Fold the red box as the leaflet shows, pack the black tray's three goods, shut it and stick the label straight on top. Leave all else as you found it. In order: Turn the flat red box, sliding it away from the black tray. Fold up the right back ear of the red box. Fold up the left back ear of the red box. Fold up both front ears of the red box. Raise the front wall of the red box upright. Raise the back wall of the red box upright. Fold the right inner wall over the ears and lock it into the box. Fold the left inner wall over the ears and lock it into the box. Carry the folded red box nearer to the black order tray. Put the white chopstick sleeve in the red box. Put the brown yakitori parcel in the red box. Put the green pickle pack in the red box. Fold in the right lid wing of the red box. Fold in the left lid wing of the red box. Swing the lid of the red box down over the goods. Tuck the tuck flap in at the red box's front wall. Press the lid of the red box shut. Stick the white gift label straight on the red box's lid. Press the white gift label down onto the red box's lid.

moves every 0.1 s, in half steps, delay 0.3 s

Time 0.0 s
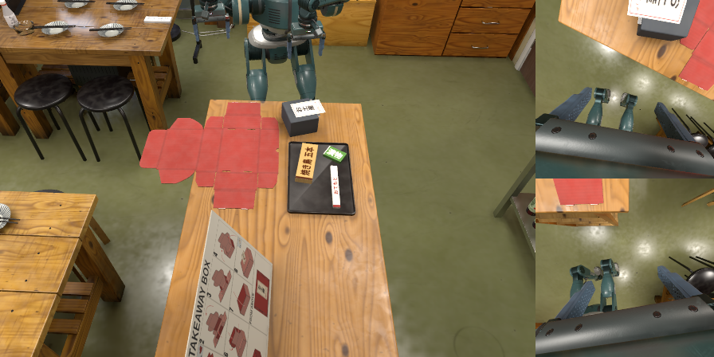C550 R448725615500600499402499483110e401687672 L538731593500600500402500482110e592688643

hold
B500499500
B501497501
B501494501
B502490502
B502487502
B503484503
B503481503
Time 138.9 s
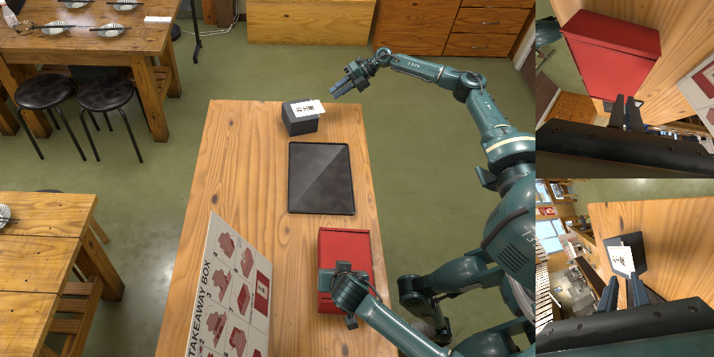C550 R562743551421557479555582515022e666712519 L546742370504579561400500507006e602698288

hold
hold
hold
R500500497
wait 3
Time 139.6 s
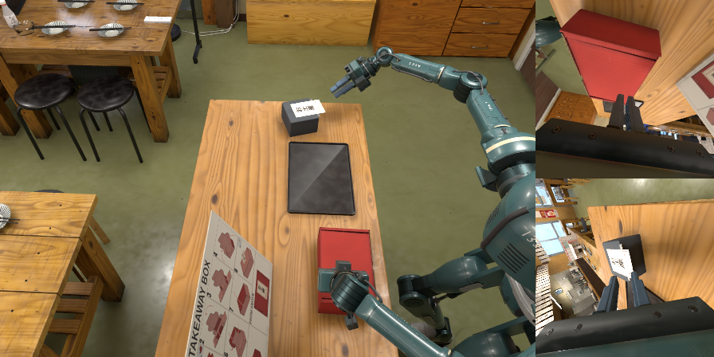C550 R562743552421557480556582514022e666712519 L546742370504579561400500507006e602698288

R481526493500500500503
R461550486500498500500
R453552483
R459536486
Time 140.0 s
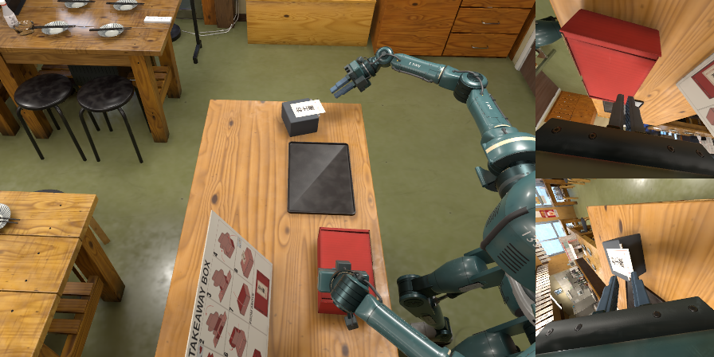C550 R562743552421557480556582514023e666712519 L546742370504579561400500507006e602698288

R466522490
R470514491500500500494
R480502495
R489492498500500500494
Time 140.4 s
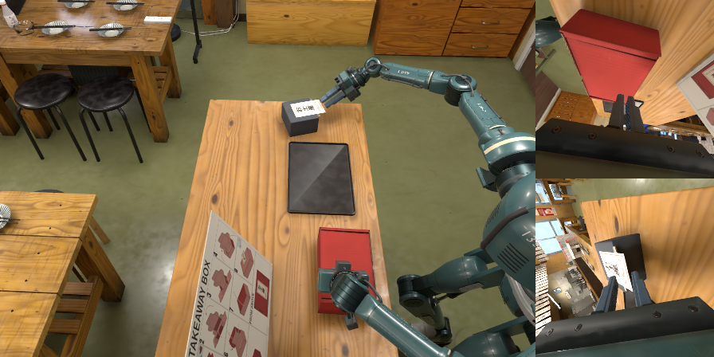C550 R553752548421557479555582515025e659714518 L546742370504579561400500507006e602698288

R493488499500500500494
R494490497
R496494499500500500495
hold
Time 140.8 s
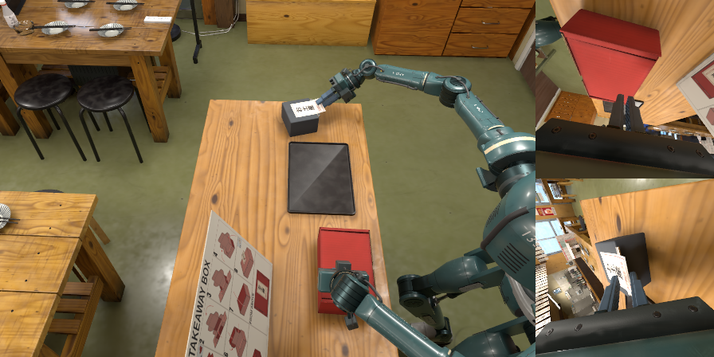C550 R549752547421557479556582515015e655715517 L546742370504579561400500507006e602698288

hold
R501498501500500500497
hold
R501498501
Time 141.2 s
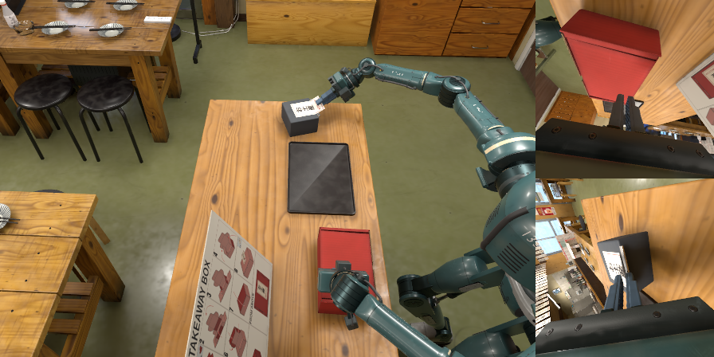C550 R548752547421558479556582515007e654715517 L546742370504579561400500507006e602698288

R497482500
R494462500
R493444499
R494434497
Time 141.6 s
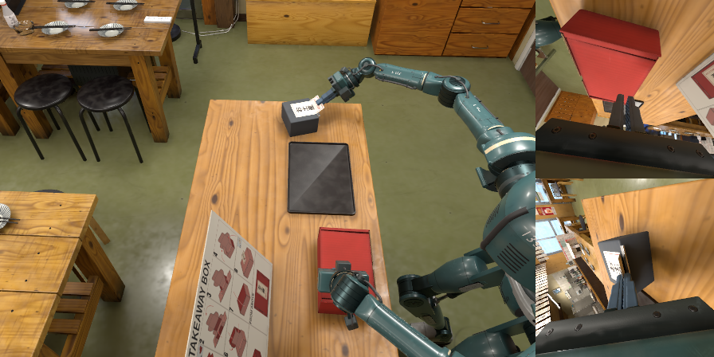C550 R548751547421558479556582515000e654715517 L546742369504579561400500507006e602698288

R493428496
R494432497
R496458499
R499484501
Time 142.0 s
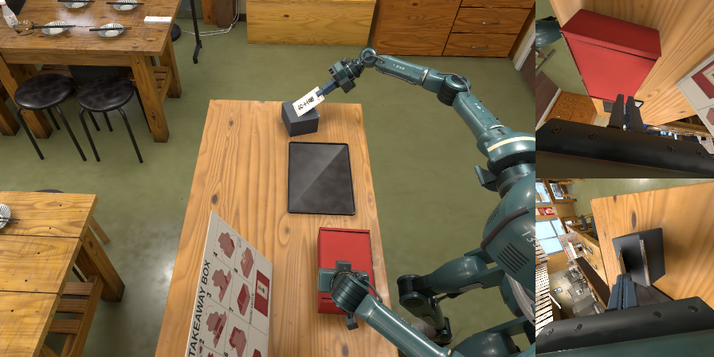C550 R547739547421558479556582515000e653713517 L546742370504579561400500507006e602698288

hold
R500500500
hold
hold
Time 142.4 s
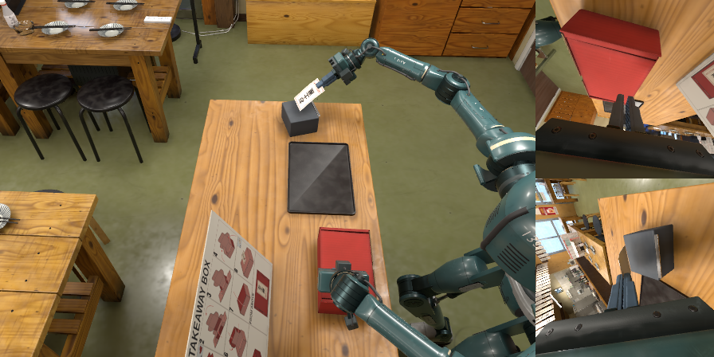C550 R547732547421558479556582515000e651712517 L546742370504579561400500507006e602698288

R506502462501504501500
R512502420501508501500
R516500392500510500500
R515498382497510500500
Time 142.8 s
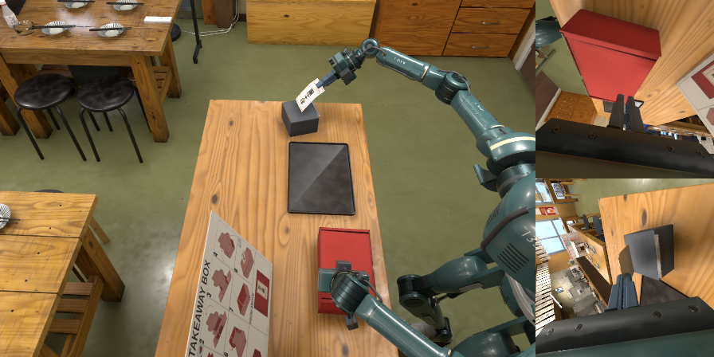C550 R547732546421558479556582514000e651712517 L546742370504579561400500507006e602698288

R513500375499508501500
R514500371500506500500
R513500369499506499500
R510500370499506499500
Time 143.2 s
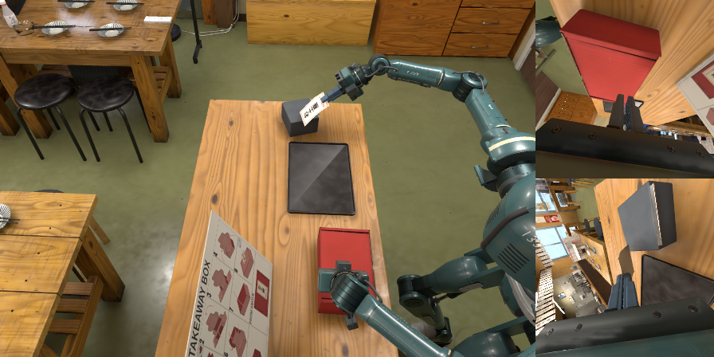C550 R550732524419557485556582511000e665711519 L546742370504579561400500507006e602698288

R509500371497506500500
R507500372499506501500
R509500374500506500500
R509500374500506500500
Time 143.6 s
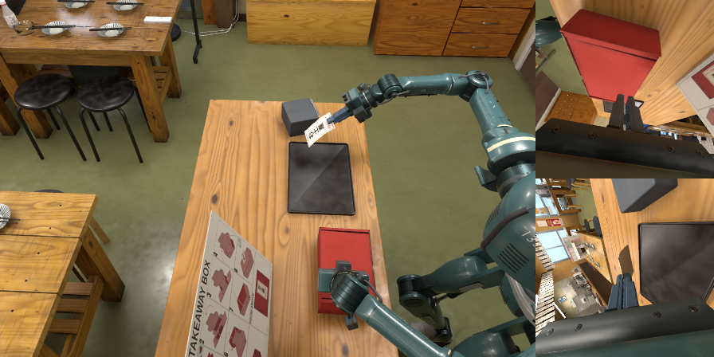C550 R552732497419558490557582508000e669711519 L546742370504579561400500507006e602698288

R509500374499506499500e423500491 Le500502500
R509500374499506499500
R509498374500506500500
R510502375500508500500
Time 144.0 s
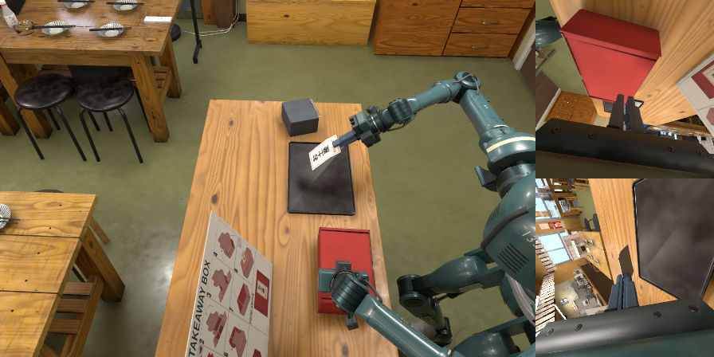C550 R554732471418557493557582506000e660712518 L546742370504579561400500507006e602698288

R510500375500508500500
R510500372500506500500e372494429
R509500374500506500500e374490412
R509500374500506500500e381488396
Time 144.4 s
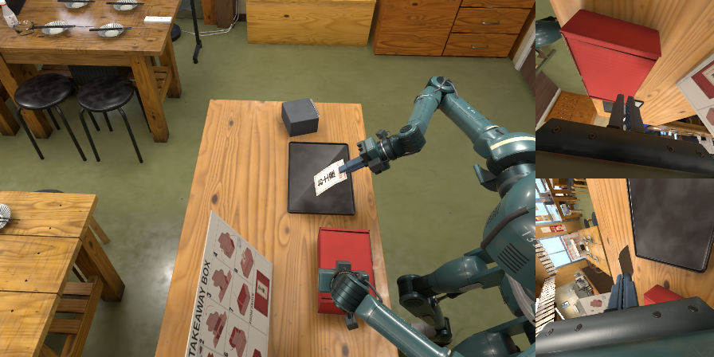C550 R556732444418557497557582503000e639712513 L546742370504579561400500507006e602699288

R510502372500506500500e392486382
R512502374500506500500e407486371
R510500372500506500500e425458364
R510498372500506500500e446426362
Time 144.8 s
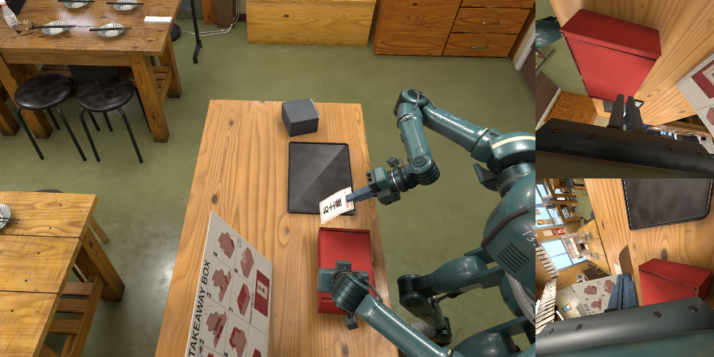C550 R558732418418557501557582500000e612710494 L546742370504579561400500507006e602698288

R510500402e473424389
R506500453500502500500
R501500490
hold
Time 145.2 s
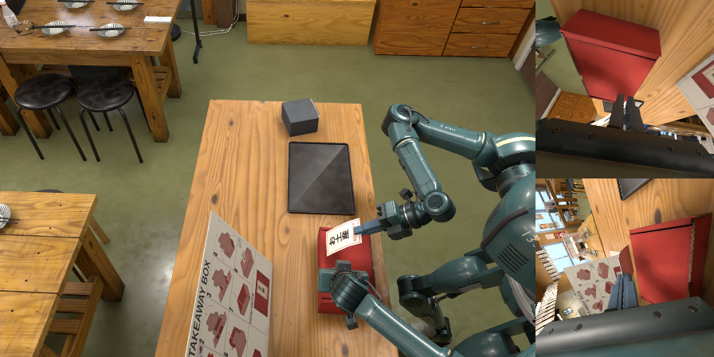C550 R560732391418557505557582497000e596701466 L546742370504579561400500507006e602699288

hold
hold
hold
hold
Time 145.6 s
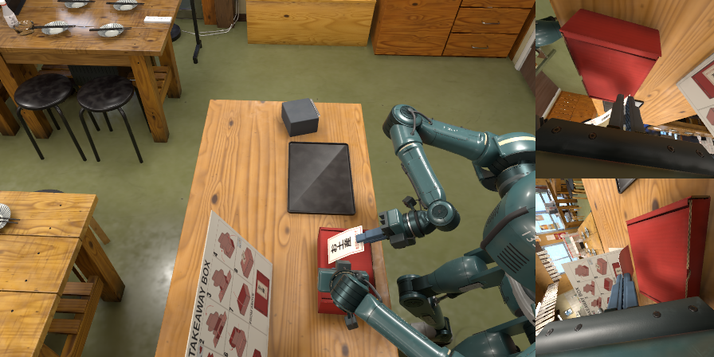C550 R560732388418557505557582497000e595696459 L546742370504579561400500507006e602699288

hold
R499500501
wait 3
R504522498 L502498524
R510542495500502500500 L506498549
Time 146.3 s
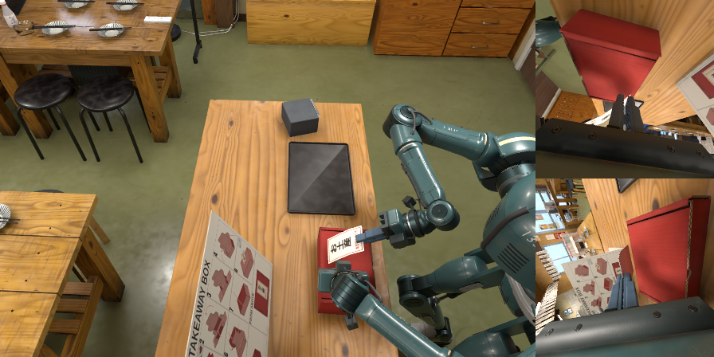C550 R560732389418557505557582497000e595697460 L546742370504579561400500507006e602699288

R514552497e495508485 L506500566
R517550497e497498486 L505504568
R518544498e497502489 L503512564
R518542501e496512493 L503520555
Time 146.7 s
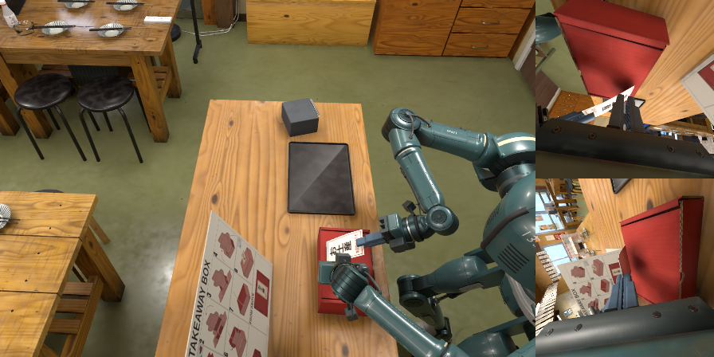C550 R561737388418557506557582496000e594699459 L547741376504579561400500507006e600698291

R514536500e496512493 L503530538
R513528498e498498487 L502534524
R507522498e500490489 L502538510
R503514500e501488490 L502536504
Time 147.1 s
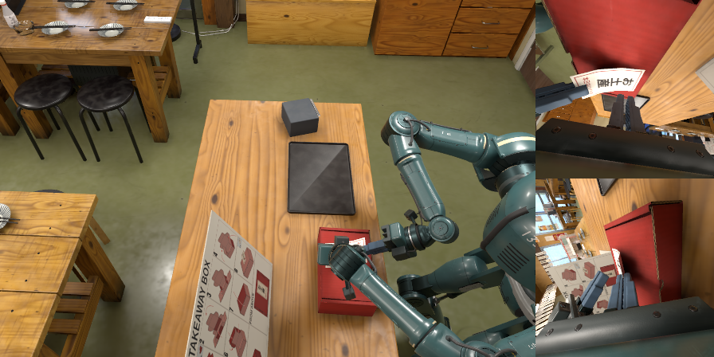C550 R565747388418557506557582496000e594700456 L547744389504579561400500507006e596698299

L500534500
R500502500 L500530500
L500520500
L500512500
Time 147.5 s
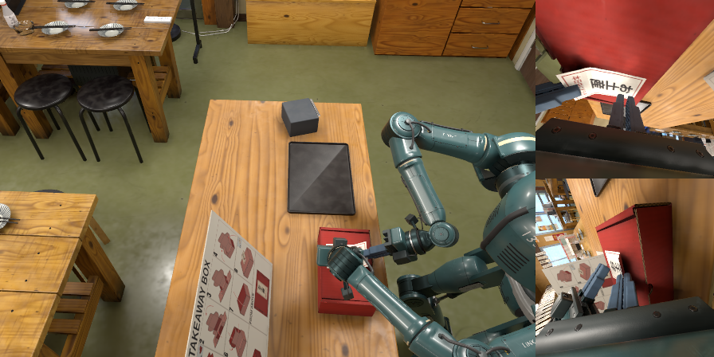C550 R566751388418557506557582496000e593699454 L548752391504579561400500507006e595702301

L500500500
L506486500
L528480499
L551486496
